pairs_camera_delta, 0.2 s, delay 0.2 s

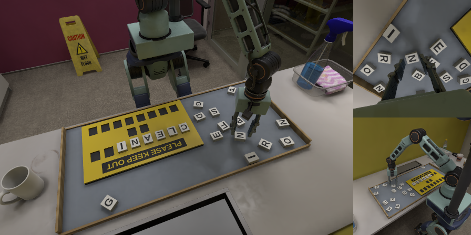R 246 48 737, 4 67 75, -98 -12 16, 49. Base. Camera 1400, -4 -67 -74

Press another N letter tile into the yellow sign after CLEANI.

position x=+0 y=+11 z=+13 | base forward=+0 left=+0 turn_left=+0.0
